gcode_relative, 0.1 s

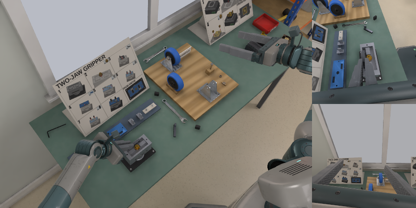R 500 -341 515, 94 17 -30, 10 -97 -24, 128. L 570 88 128, 1 -64 -77, -100 0 -1, 7. Base. Camera 173 350 1212, 37 -38 -85, -66 -75 4

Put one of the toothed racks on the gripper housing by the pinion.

T2 G91 G1 X-0.1 Y0.2 Z1.0 A0.0 B0.0 C0.0 S0.0
